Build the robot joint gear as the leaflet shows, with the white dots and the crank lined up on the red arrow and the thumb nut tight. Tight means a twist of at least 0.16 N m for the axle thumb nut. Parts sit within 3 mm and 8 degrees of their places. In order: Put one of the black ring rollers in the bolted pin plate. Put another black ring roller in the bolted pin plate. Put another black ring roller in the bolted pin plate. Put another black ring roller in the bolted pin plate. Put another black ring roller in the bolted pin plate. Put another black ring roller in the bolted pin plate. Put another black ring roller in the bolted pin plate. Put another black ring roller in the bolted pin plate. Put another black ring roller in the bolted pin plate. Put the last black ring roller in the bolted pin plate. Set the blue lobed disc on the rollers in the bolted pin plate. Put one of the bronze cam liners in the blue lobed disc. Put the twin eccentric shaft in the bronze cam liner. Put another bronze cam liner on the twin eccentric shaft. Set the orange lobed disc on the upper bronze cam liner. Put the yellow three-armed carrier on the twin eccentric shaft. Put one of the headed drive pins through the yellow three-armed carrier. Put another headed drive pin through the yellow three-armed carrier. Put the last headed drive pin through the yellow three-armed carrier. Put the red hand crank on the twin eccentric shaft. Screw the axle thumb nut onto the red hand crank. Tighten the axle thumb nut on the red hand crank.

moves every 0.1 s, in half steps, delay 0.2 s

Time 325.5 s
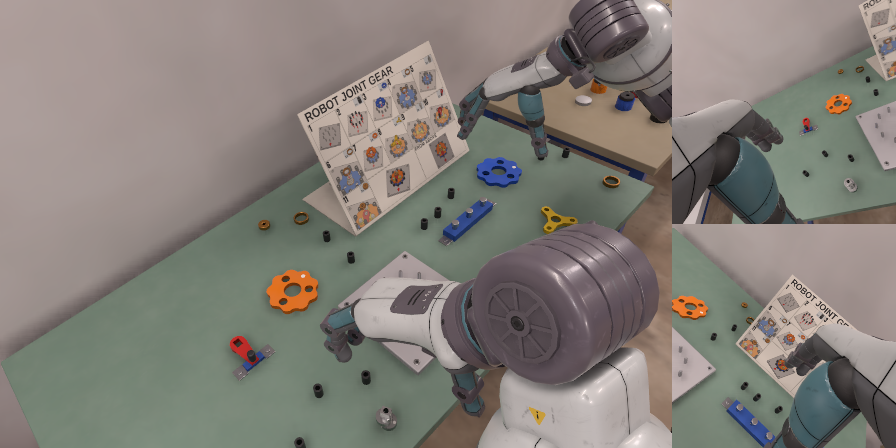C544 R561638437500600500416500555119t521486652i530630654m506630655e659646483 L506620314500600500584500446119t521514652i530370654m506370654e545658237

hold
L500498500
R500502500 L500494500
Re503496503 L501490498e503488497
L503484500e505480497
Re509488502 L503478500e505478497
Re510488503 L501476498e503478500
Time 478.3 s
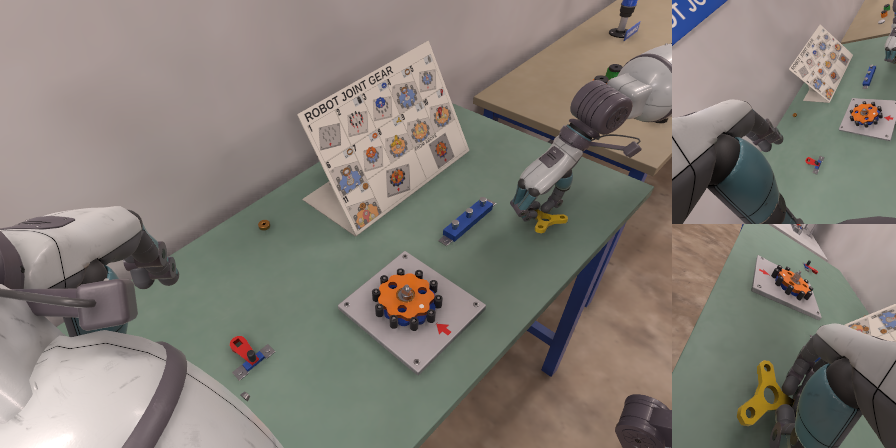C544 R583696442500600500408500461002t524538634i527573636m508548629e705634504 L449584304500600500508500400119t521514652i530370654m506370654e511615249

R382474429500484503500m500502503e332448507
R380476431500484503500e341456497
R379476430500484503500e341464484
R379476430499484502500e344474474
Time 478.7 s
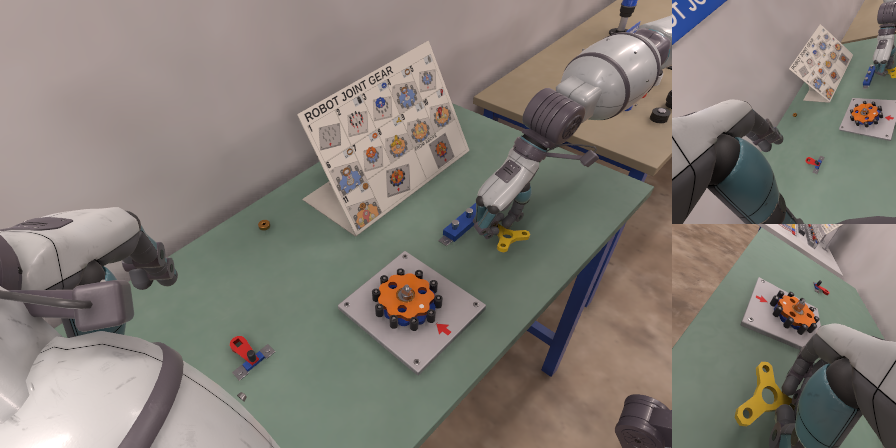C544 R558690427501600501413501450000t524538634i527573636m507544628e669623506 L449584304500600500508500400119t521514652i530370654m506370654e511615249

R379474430499484502500e352476465
R379474430500484503500m500503502e360482458
R379474430500484503500m500505504e367492453
R385484435500486503500m500507506e376500448
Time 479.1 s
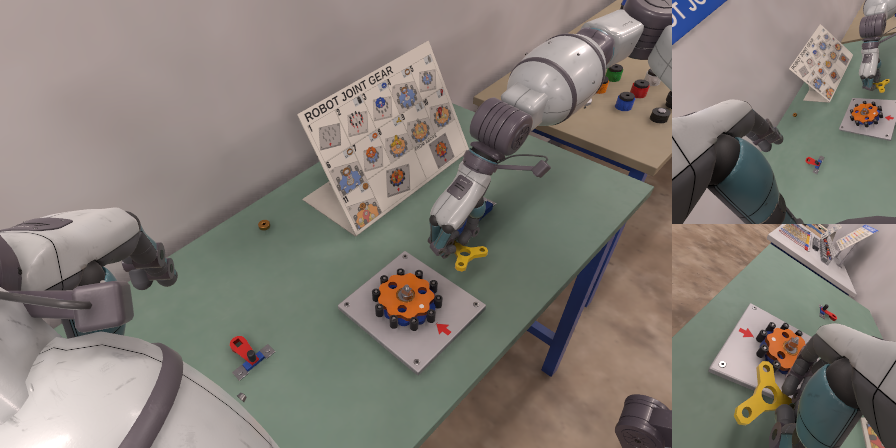C544 R533685412501600500420501440001t524538634i527573635m507545628e636618499 L449585304500600500508500400119t521514652i530370654m506370654e511614249

R399496443500488503500m500508506e393508450
R436520464499492502500e436514470
R473536488m500501501
R497530503499500504500
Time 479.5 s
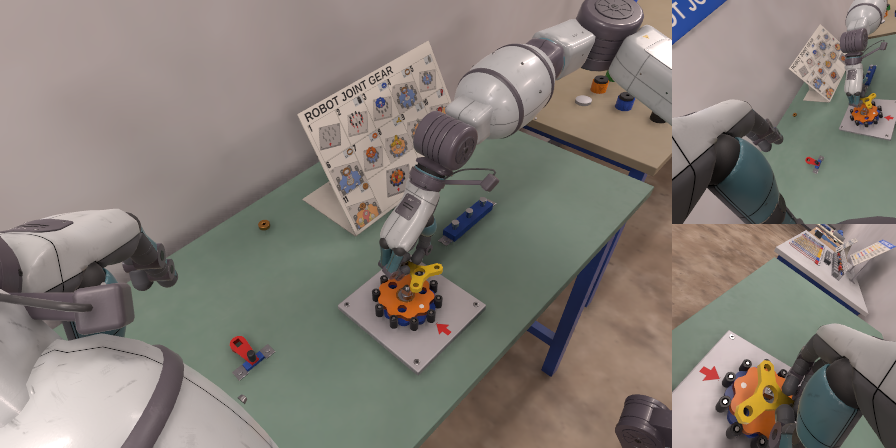C544 R510683398501600501426502432004t524538634i527573636m507552633e614619489 L449585303500600500508500400119t521514652i530370654m506370654e511615249

hold
R500500503m500495496
Rm500491492
Rm500489490
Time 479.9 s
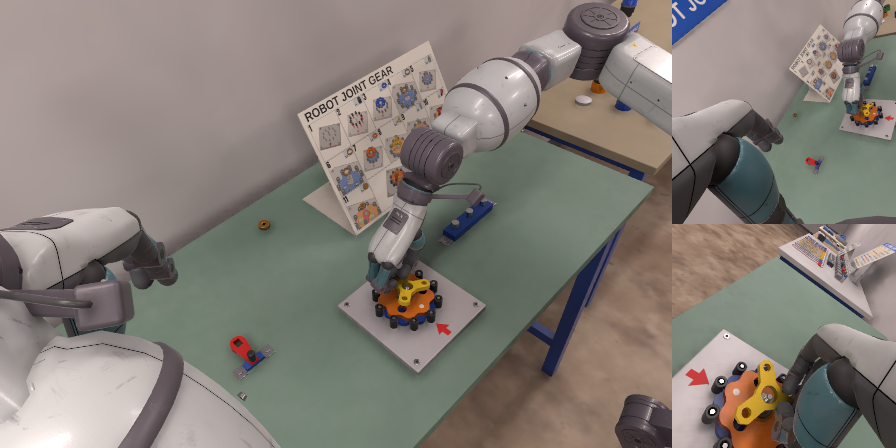C544 R509688398500600500427500432000t525543637i527574636m507552634e614621489 L450584304500600500508500400119t521514652i530370654m506370654e511614249

Rm499490491
Rm500499500
R500502500504502495500m500505505
R499500502512504489500
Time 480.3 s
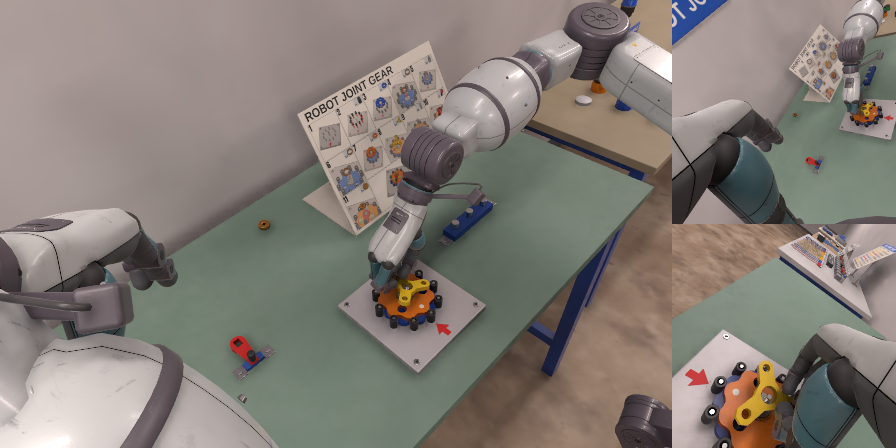C544 R509688398500600500427500432000t525542637i527574636m507541624e614621489 L449584304500600500508500400119t521514652i530370654m506370654e511615249

R497498500516506484500
R498500499518508481500m500506505
R497498500516508484500m500508507e470460467
Rm500510508
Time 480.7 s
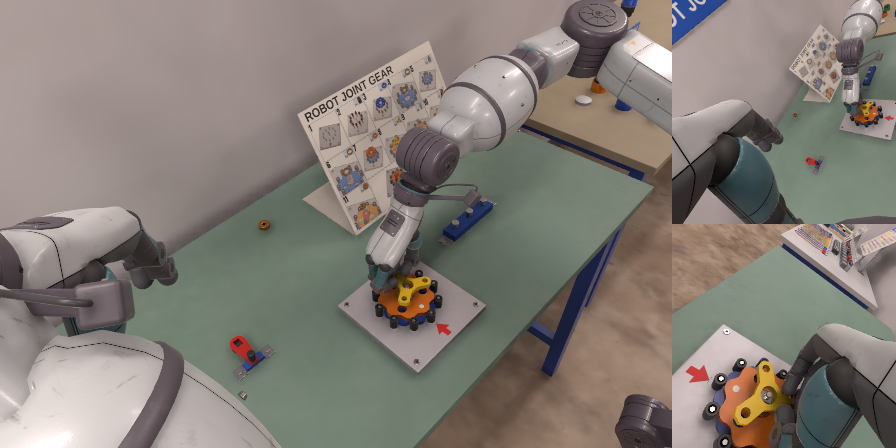C544 R509688398508599508425511435000t524538634i527572635m507545628e608615484 L449584304500600500508500400119t521514652i530370654m506370654e511614249

Rm499508506
Rm500502502
Rm501497498
R500500500500498503500
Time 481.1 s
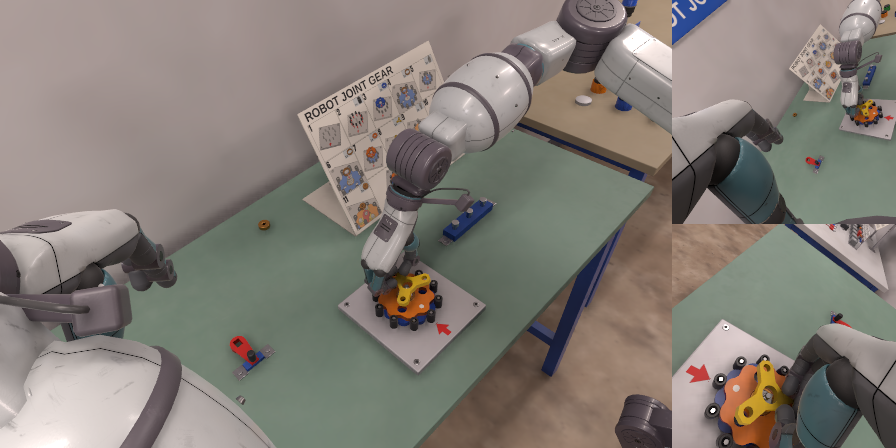C544 R509688398514598513424519438005t524538634i527573635m507554635e606612482 L449584304500600500508500400119t521514652i530370654m506370654e511615249

R501500498498498514500
R503500500498496522500m500494495
R504502501496496520500m500491492
R502502501496498515500m500489489
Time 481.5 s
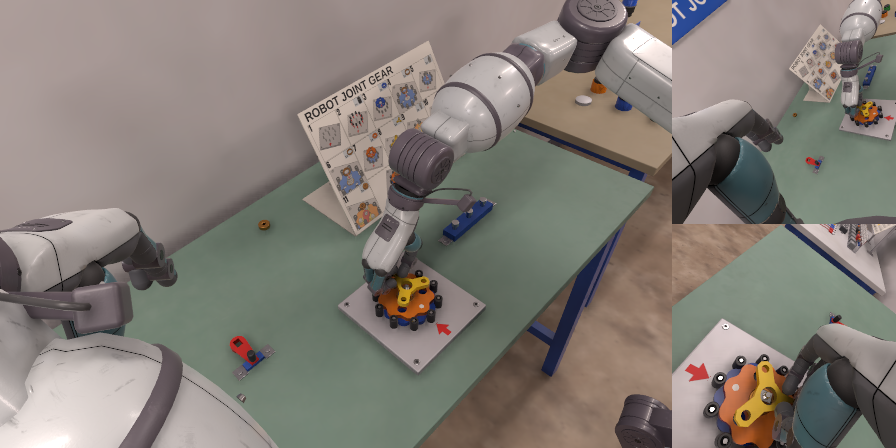C544 R509688398507599513424514437000t524543637i527574636m508551633e610613484 L449585303500600500508500400119t521514652i530370654m506370654e511615249

Rm498492492
R498502499500500503500m499501501
Rm500505505
hold
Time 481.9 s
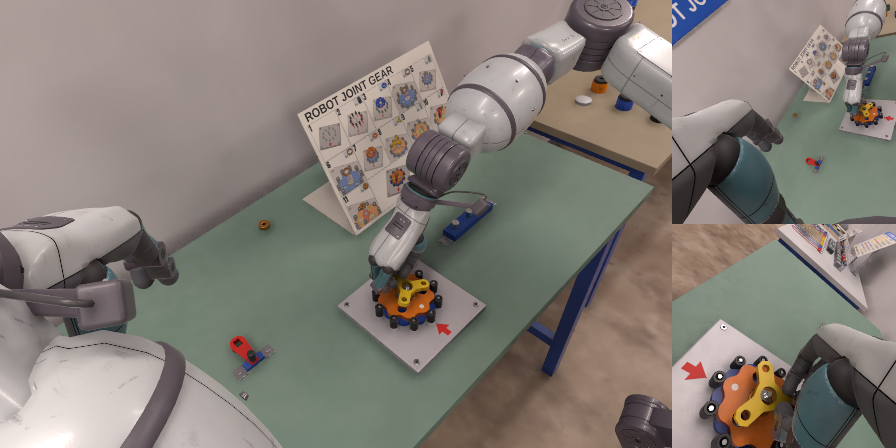C544 R509688398498599511424506436000t525542637i527574635m507540623e612614486 L449584304500600500508500400119t521514652i530370654m506370654e511615249

R500498500501500496500
R500500500501502490500m500504503
R498504499502504486500m500506506
R498508499503504487500m500509508
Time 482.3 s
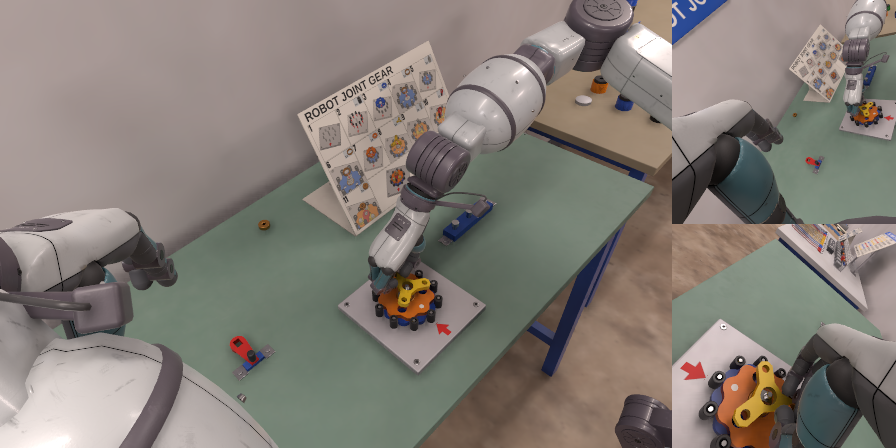C544 R509688398500599511424507436001t524537634i527572635m507545627e611614485 L449584304500600500508500400119t521514652i530370654m506370654e511614249

R498508499503504490500m499509508
R500508500m499503502
R500512500m500496497
R500516500e497500497
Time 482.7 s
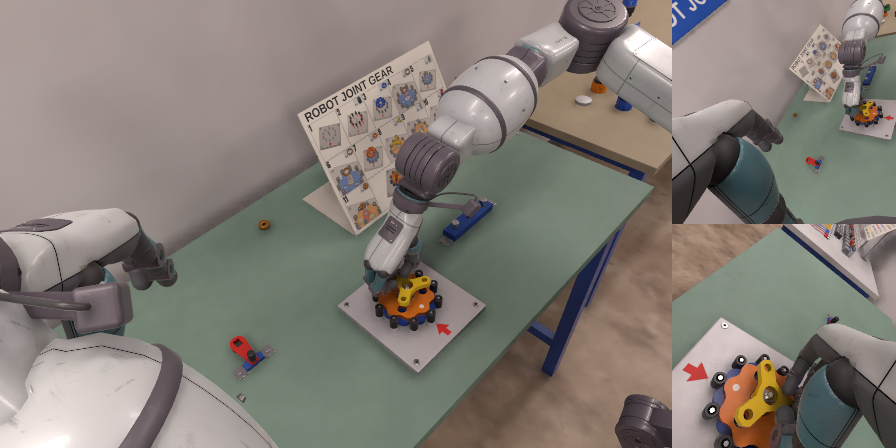C544 R509690398509599513423515438005t524537634i527572634m507554636e608613483 L449585304500600500508500400119t521514652i530370654m506370654e511614249

R500518500
R500518500
R501516498
hold
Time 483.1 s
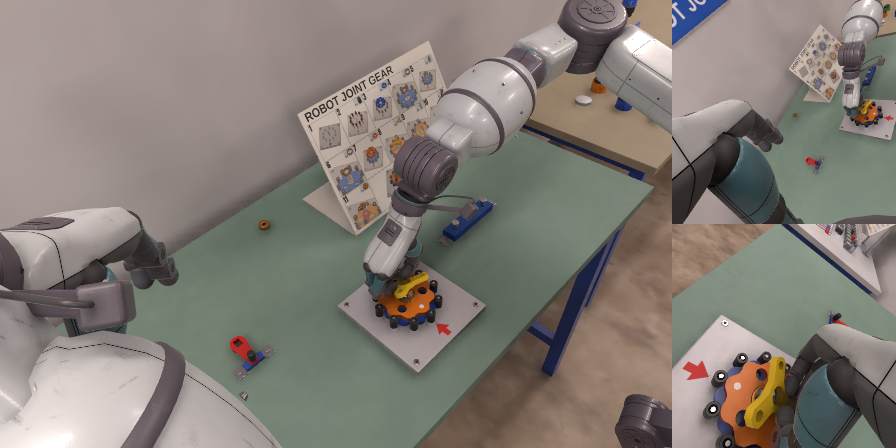C544 R509692398509599513423515438003t523537634i527572634m507550632e607614483 L449584304500600500508500400119t521514652i530370654m506370654e511615250

hold
hold
R501500498
R503494497
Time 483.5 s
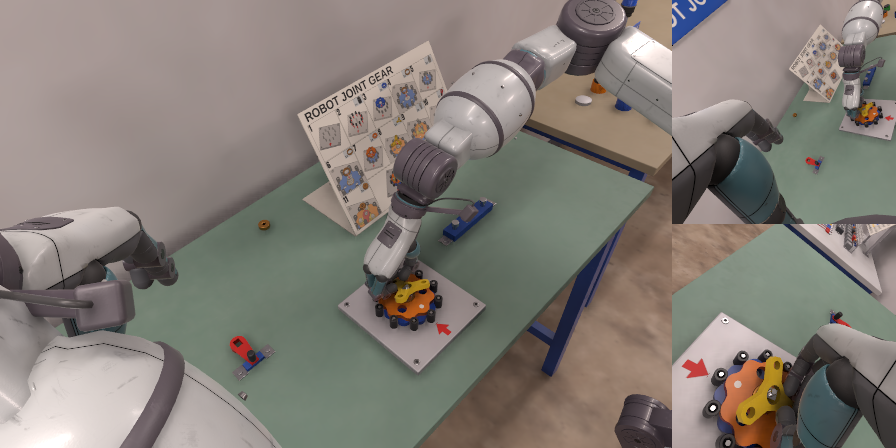C544 R509693398509599513423515438003t523537634i527571634m507549632e607614483 L449584304500600500508500400119t521514652i530370654m506370654e511615249

R501490496
R502486494
R502488494m500498498
R504494495
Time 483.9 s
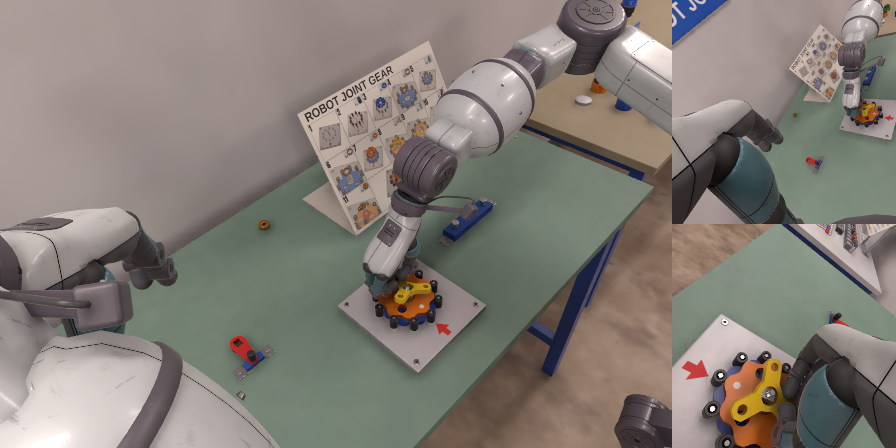C544 R508691398509599513423515438000t525548629i528565631m507549632e608614483 L449585304500600500508500400119t521514652i530370654m506370654e511615249

R504496498
R502498501500500500500
hold
hold
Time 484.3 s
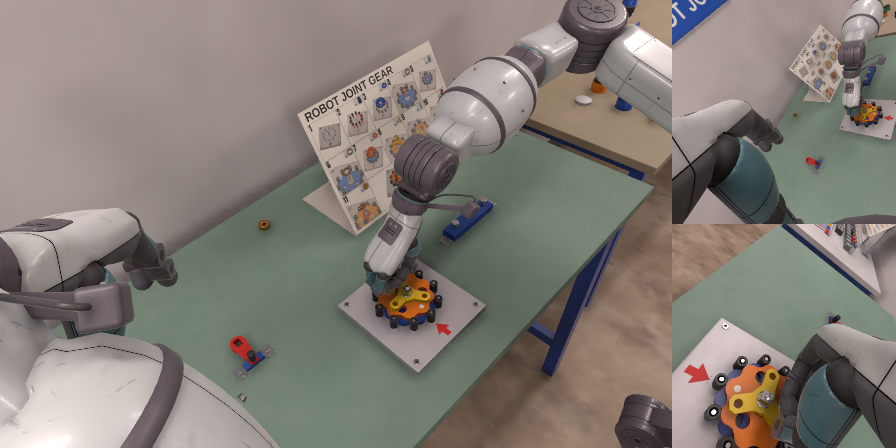C544 R509690398509599513423515438000t525548629i529564630m507549631e608613483 L449584304500600500508500400119t521514652i530370654m506370654e511615249

R500502503496508502500t499495504i498510505m501498483
R503502505493518505500t499492504i498513505m501506462
R507502511492526506500t499488504i498515504e524488512
R508504512494528508500t499488503i498513501m500507481e525482511
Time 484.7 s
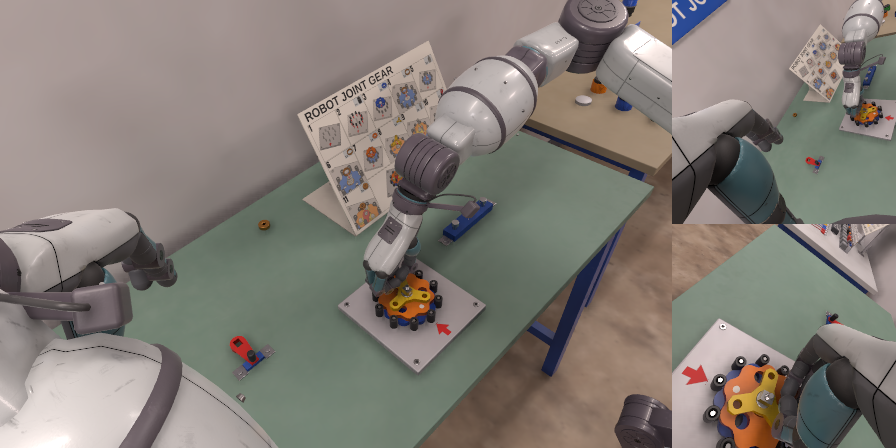C544 R509690398509599510419513443000t525545632i527571634m508547612e609613484 L449585304500600500508500400119t521514652i530370654m506370654e511615249

R508504512494528508500t500491500i499509500e525484511
R508506509494526508500t500495500i499505500
R505504509494526508500
R506504508494522508500
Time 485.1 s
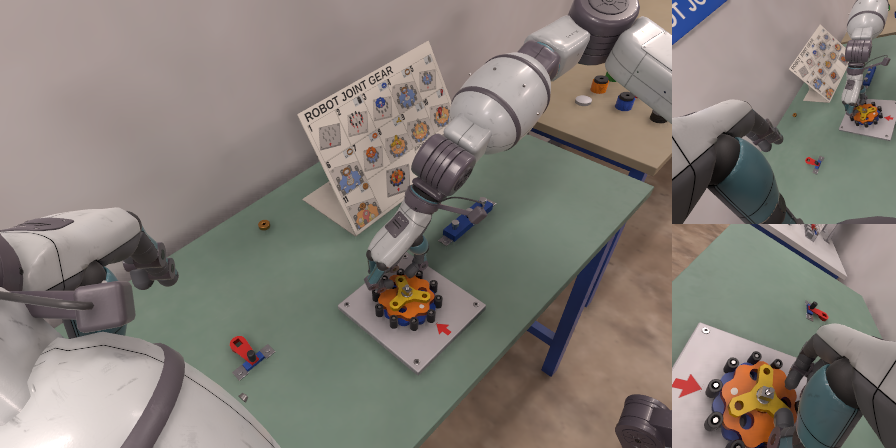C544 R510691400505600504409506460016t524533633i526584635m508554593e614610486 L449585304500600500508500400119t521514652i530370654m506370654e511615249

R505502507495518506500
R505502504497512503500
R503508503500506503500
R500516500
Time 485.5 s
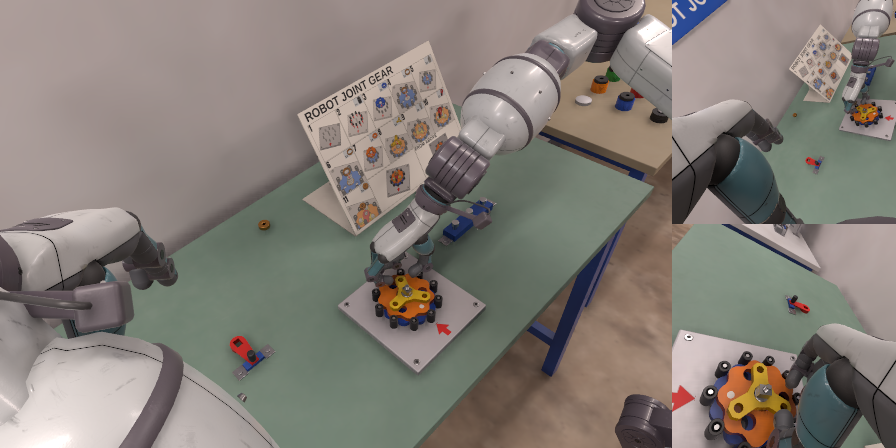C544 R511691402501600499404501473017t524532633i525584635m508554593e617611488 L449584304500600500508500400119t521514652i530370654m506370654e511614249

R500518500
R500516500e495498496
Re498498499
R500502500500500500500
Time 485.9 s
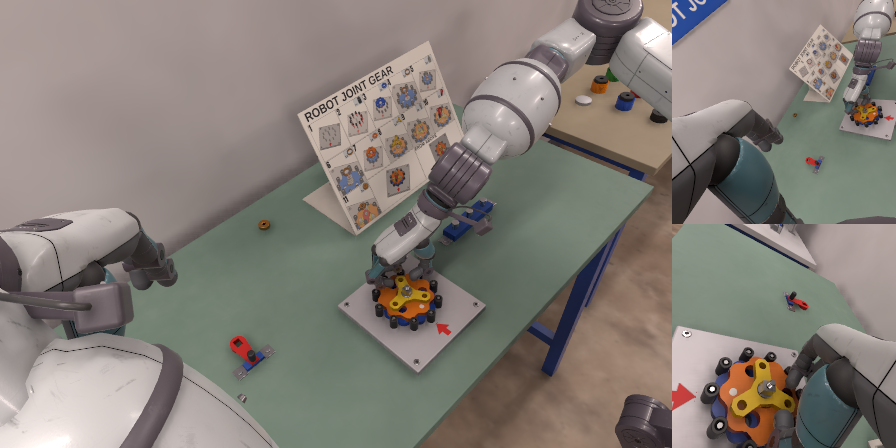C544 R511695402500600500404500474017t524532633i525584635m508554593e617612488 L449585304500600500508500400119t521514652i530370654m506370654e511615249

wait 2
Rt500502500i500498500
Rt500505500i500495500
hold
Ri501495500
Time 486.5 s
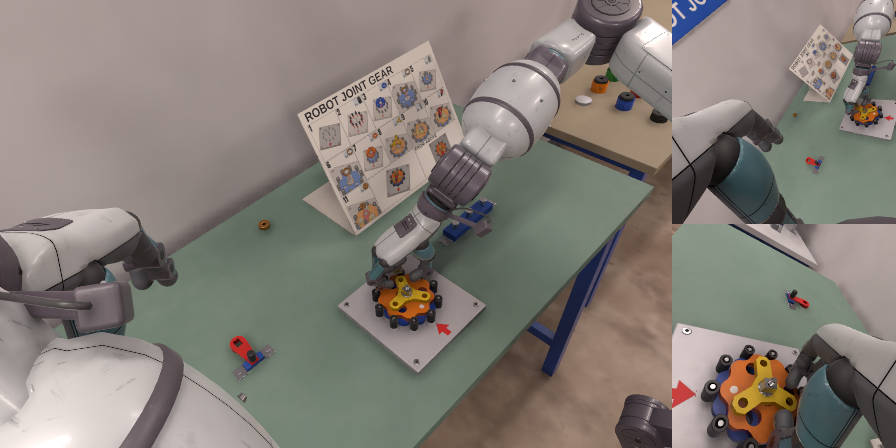C544 R511695402500600500404500474016t524533633i526583635m508554593e617612488 L449585304500600500508500400119t521514652i530370654m506370654e511614249

Ri501495500
Rt500501500
Rt500502500i500498500
Rt500503500
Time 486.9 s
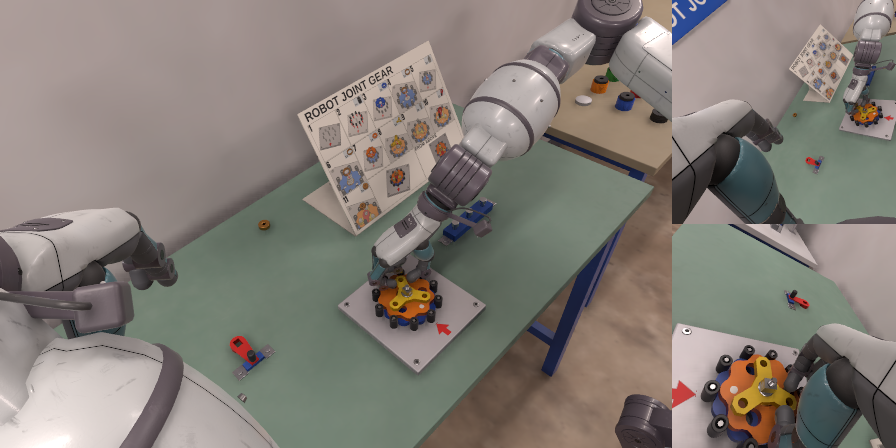C544 R511695402500600500404500474008t524537633i527577635m508554593e617612488 L449584304500600500508500400119t521514652i530370654m506370654e511614249

Rt500499500i500499500
Rt500501499i500497499m500500499
Rt500502499i500496499m500500496
R497500497500490500500i501496499
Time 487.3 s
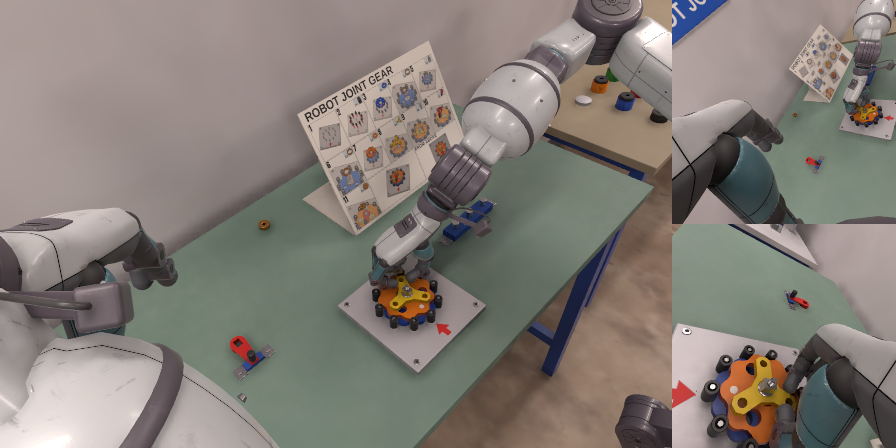C544 R511695402500600500404500474006t524538633i527576635m508554593e617612488 L449584304500600500508500400119t521514652i530370654m506370654e511614249

R495500496500478500500t500503499m500500496
R493500496500466500500t501504499i501496499m500500496
R491502495501460498500m500500496
R490502494500458500500i500497499m500500496e487526500
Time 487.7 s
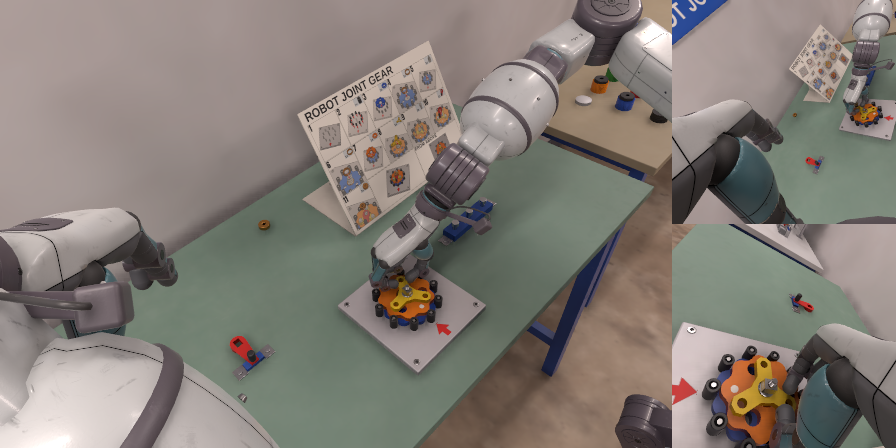C544 R511695401500600500407500464005t524538633i527574635m508554588e617614489 L449584304500600500508500400119t521514652i530370654m506370654e511614249

R491502492498458499500t500503499i500498499e486534501
R492502494498462499500t500502499m500500499e487536503 Le503498497
R494504495498470499500m500500501e486530498
R497504497500484500500i500499500m500500503e492522501
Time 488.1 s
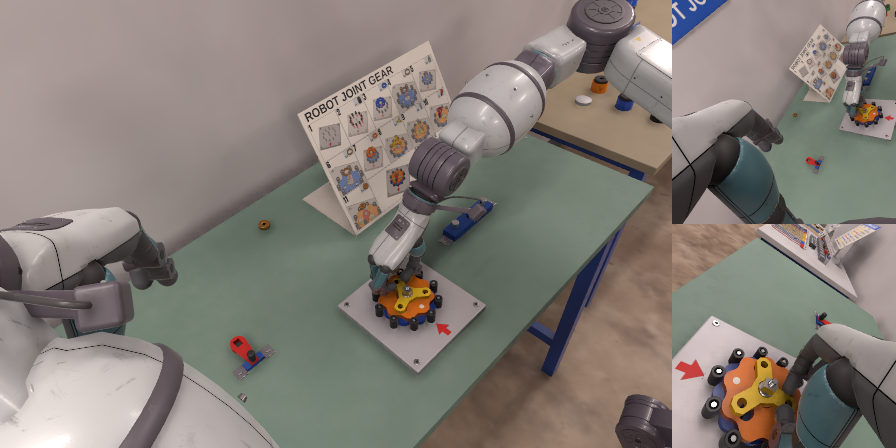C544 R509695400500600500422500437005t524538634i527574635m508554584e614620489 L449584304500600500508500400119t521514652i530370654m506370654e512614249

R498502499500494500500t500502499m500500504
hold
Rm500500503
Rt500501500
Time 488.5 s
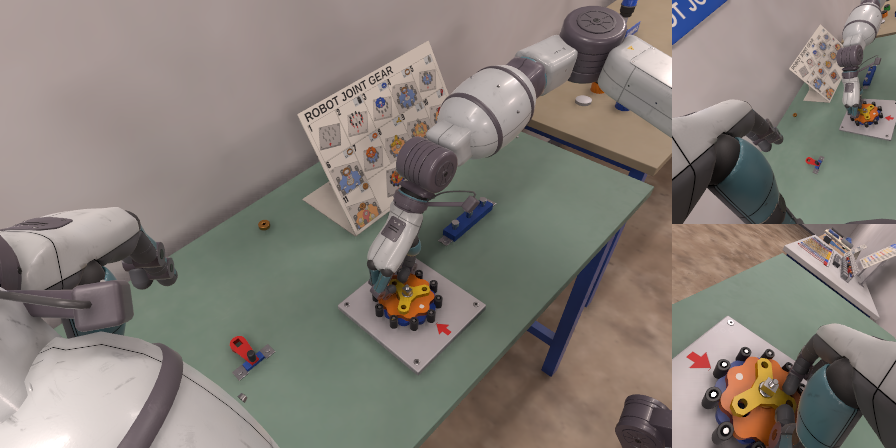C544 R508695399500600500429500429006t524538633i527574635m508554587e613623489 L449584304500600500508500400119t521514652i530370654m506370654e512614249

Rm500500499
R500502503500498500500t500499500i500501500
R500502503500500500500
Rt500498500i500502500
Rt500498500
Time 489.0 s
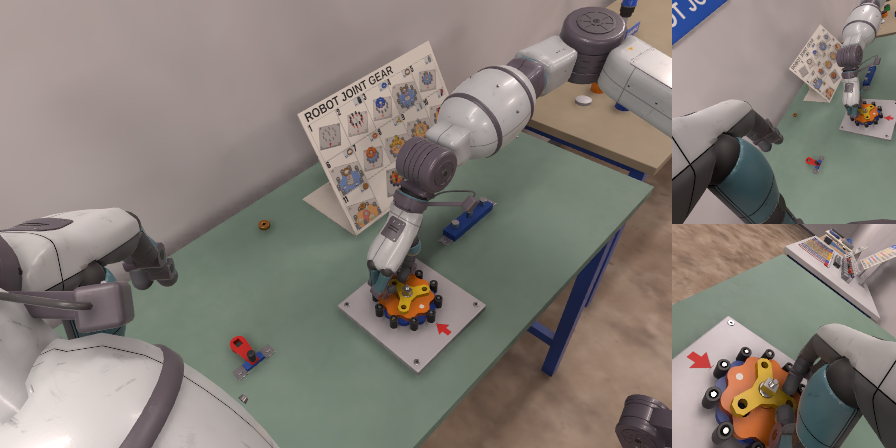C544 R508695399500600500430500429006t524538633i527574635m508554587e613623489 L449584304500600500508500400119t521514652i530370654m506370654e512614248

R500496500t500496500i499504500
R500472500t500494500i499508500m500500502
R500444500i499508500m500500504e504472495
R500430500t500498500m500500504e505464494
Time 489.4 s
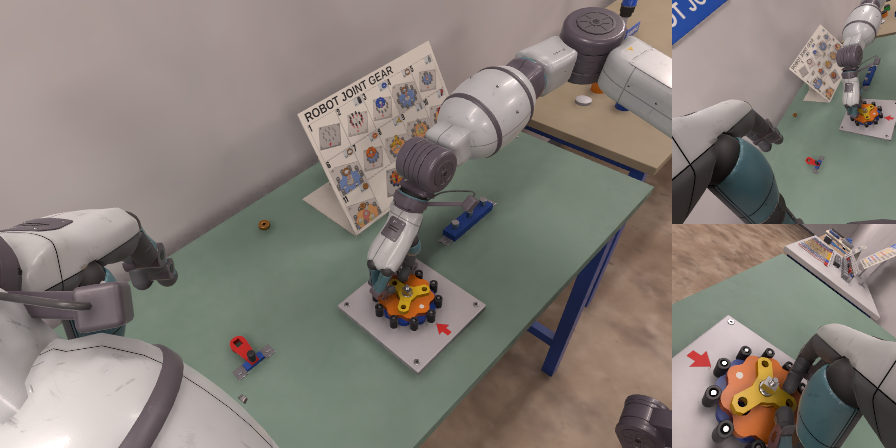C544 R508694400500600500429500429011t524535633i526577635m508554587e614622489 L449584304500600500508500400119t521514652i530370654m506370654e512614249

R500432497m500500503e505466494
R501460498m500500502
R500484500
Rm500500501
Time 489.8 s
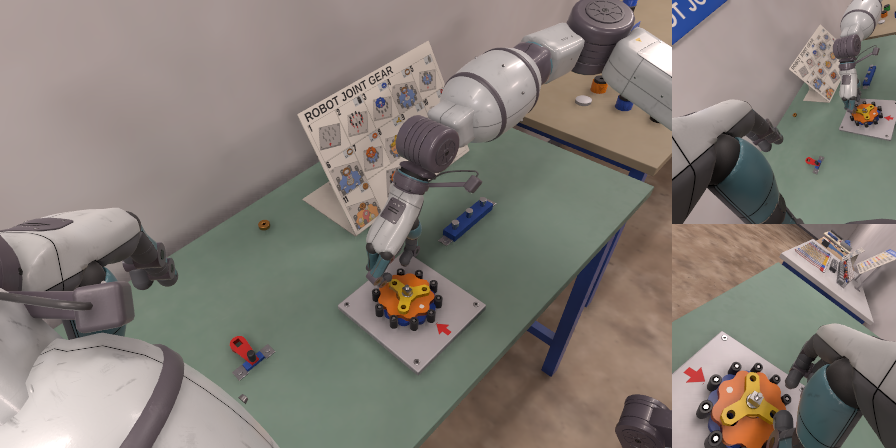C544 R508681399500600500429500429017t524531633i526584635m508554591e615616488 L449584304500600500508500400119t521514652i530370654m506370654e512614249

hold
hold
Rt501497505i499505507
Rt501485515i497519516
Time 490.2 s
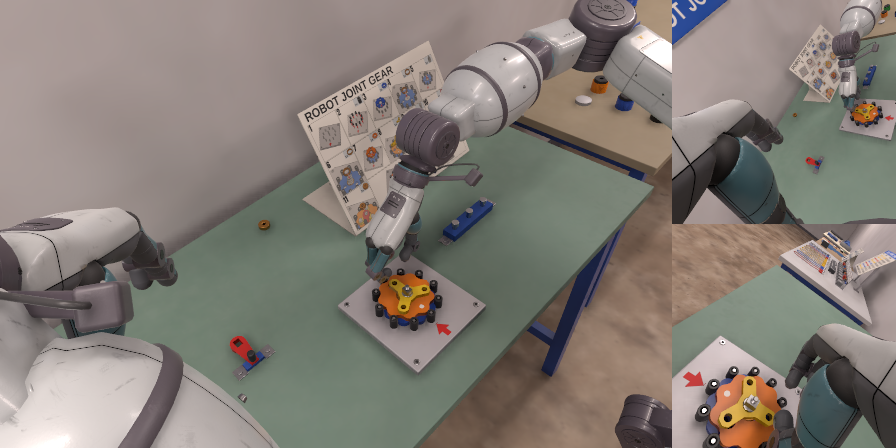C544 R508680400500600500429500429017t524532633i526584635m508554593e615616489 L449584304500600500508500400119t521514652i530370654m506370654e512614249

Rt501471520i496534518
Rt498463513i498534510
Rt497470504i500524501
Rt497483498i500511498
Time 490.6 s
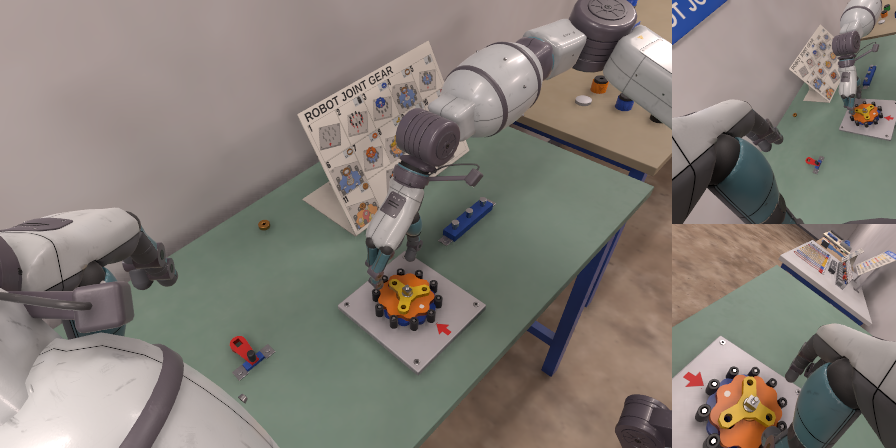C544 R508680400500600500429500429063t525503654i521619655m508554593e615616489 L449584304500600500508500400119t521514652i530370654m506370654e512614249

hold
hold
R514486517500496500500t500506501i500499500
R533476541500490500500t500510502i500495502
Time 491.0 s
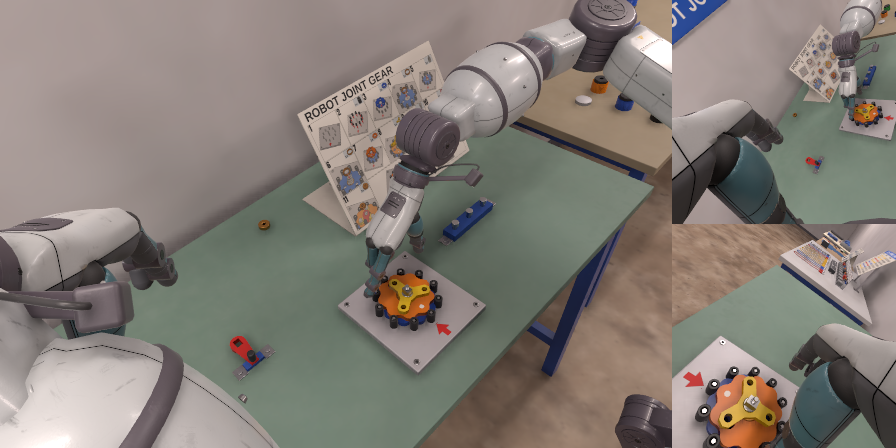C544 R508680399500600500429500429085t522487652i521630653m508554593e615616489 L449584304500600500508500400119t521514652i530370654m506370654e512614249

R560488571500482500500t500512501i500492502e567526541
R581510594498476499500t500511500i500490501e592538552
R591520606498474499500t500511500i500490501e602550552
R592522608500472497500t500511500i500490500e605550546
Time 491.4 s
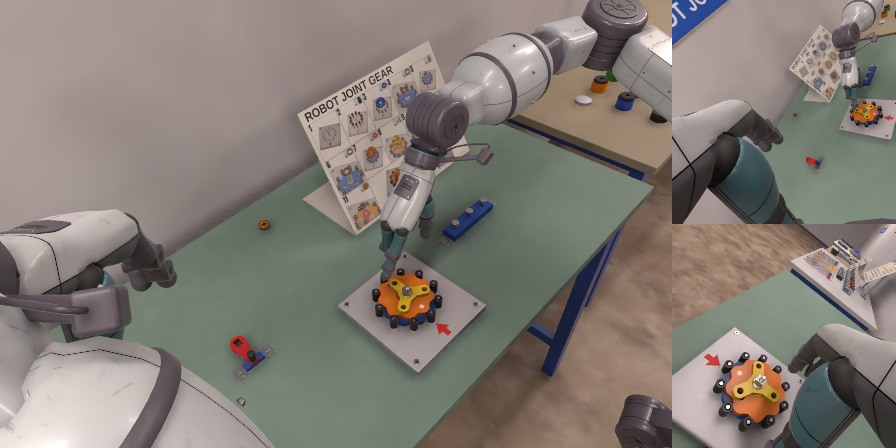C544 R519678413499600500438500421067t522500653i522621655m508554593e629621497 L449584304500600500508500400119t521514652i530370654m506370654e512614249

R592520608500472497500t500511500i500490500e598546535
R588524600500472497500t500511500i500490500e592540528
R568534578500480497500t500511500i500490500e568536518
R543542549500486497500t500510500i500489500e539526509
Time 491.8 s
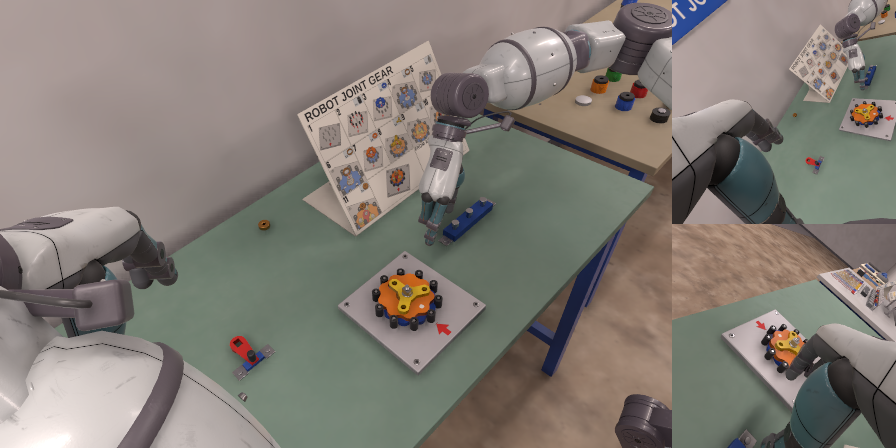C544 R538683435499600500455499411048t522513653i522608655m508554593e651631505 L449584304500600500508500400119t521514652i530370654m506370654e512614249

R518532523t500509500i500489500
R505512507t499508500i500489500
Rt500508500i501490500
Rt500508500i501489500
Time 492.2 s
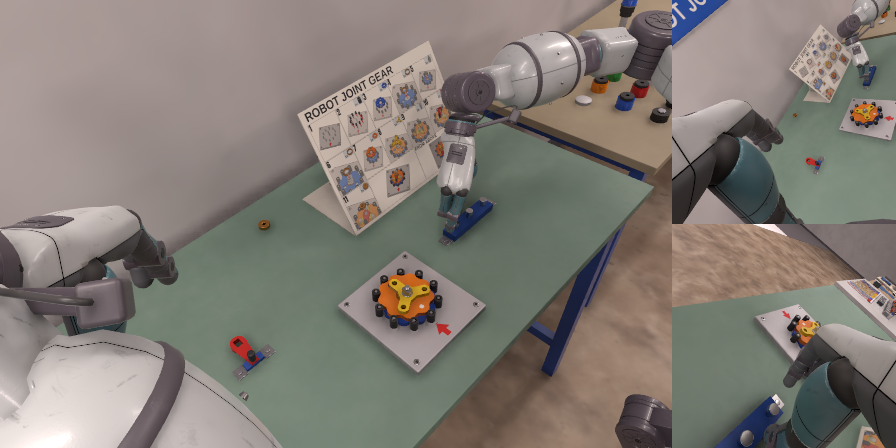C544 R544689442500600499461499408029t522524653i522594655m508554593e656635506 L449585304500600500508500400119t521514652i530370654m506370654e512614249

R500500500t500502500i501494500
Rt500503500i500495500
Rt500501499
R498510499t500501500
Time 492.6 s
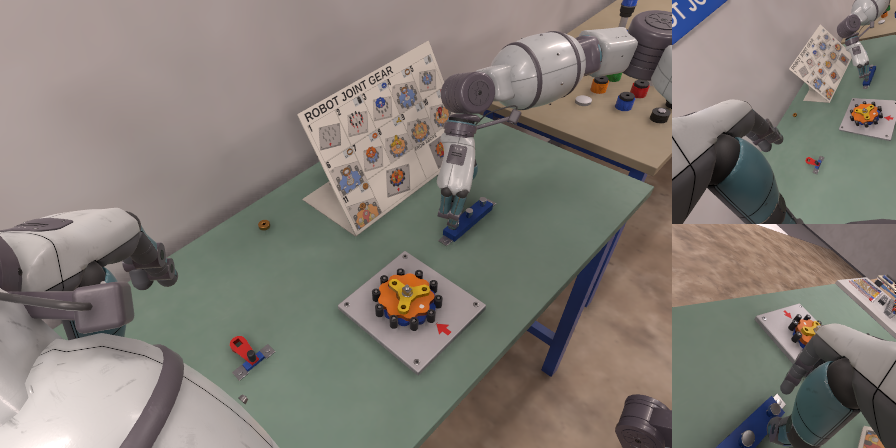C544 R544689442500600500461500408019t521530653i523585655m508554593e656635506 L449584304500600500508500400119t521514652i530370654m506370654e512614249

R500530500
R500536500t500503500i501496499m500500499
Rt500502500i500500499m500500501
R499504502t500501500i500501500
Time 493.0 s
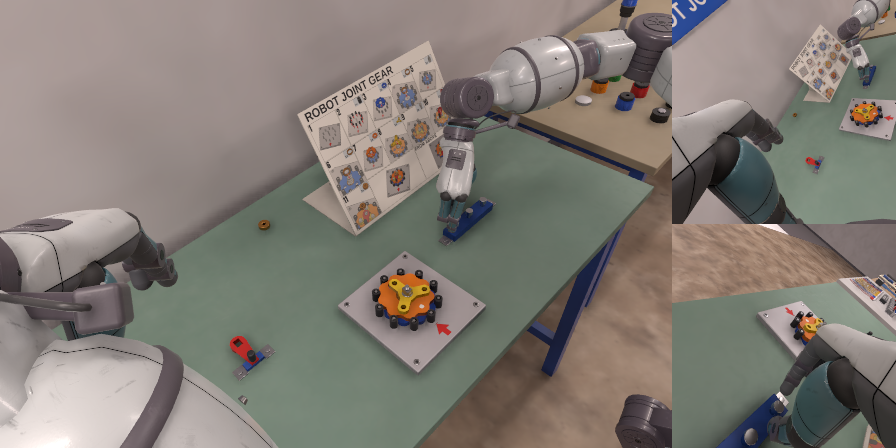C544 R544694442500600500461500408016t521532653i523583655m508554593e656637506 L449584304500600500508500400119t521514652i530370654m506370654e512614249

Rm500500501
hold
Rt500503500i500498500
Rt500505500i501495500
